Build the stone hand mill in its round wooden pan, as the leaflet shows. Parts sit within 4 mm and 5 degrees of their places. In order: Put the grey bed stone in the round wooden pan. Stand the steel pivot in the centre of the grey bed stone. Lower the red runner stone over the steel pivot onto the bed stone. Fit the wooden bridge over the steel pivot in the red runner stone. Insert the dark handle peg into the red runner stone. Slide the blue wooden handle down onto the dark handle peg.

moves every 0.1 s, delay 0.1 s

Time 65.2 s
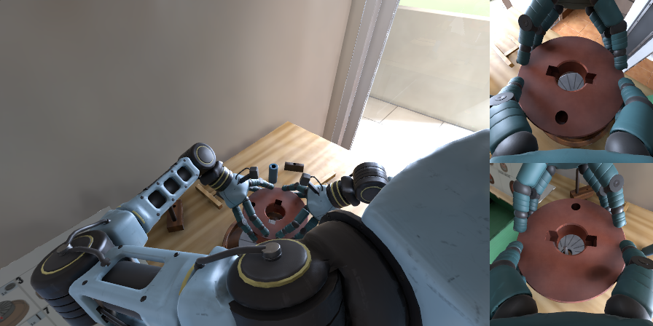C543 R521638347428567518525500597111t519425625i519575626m481577625r481422624e629626316 L506637350569571486480500402112t519573627i519426627m481423625r481576625e446583286

R489508496 L504510494500503500500
R493507499 L508508495
R495503501 L509504496
R495500501 L509501496
hold
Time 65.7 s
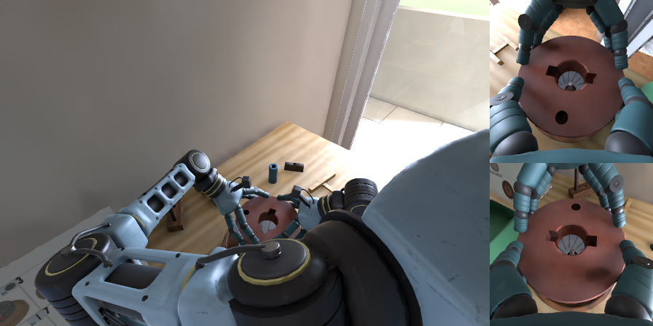C543 R518642345429568521528501596111t519425625i519575626m481577624r481422624e629626313 L504641349568571483476500403112t519573627i519426627m481423625r481576625e446584286

L510498496
hold
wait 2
R496498502 L510499497
R496501502 L510503497
R497509502 L511511497
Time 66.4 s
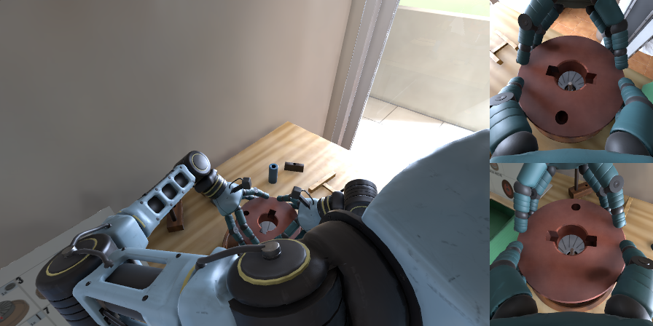C543 R518642345429568521528501596111t519425625i519575626m481577624r481422624e629626313 L504642349568572483476500403112t519573627i519426627m481423625r481576625e446584286

R497517502 L511518498
R497524502 L511525498
R497527502 L511528497e508510507
R496527502 L510528497
R496524501 L510525496
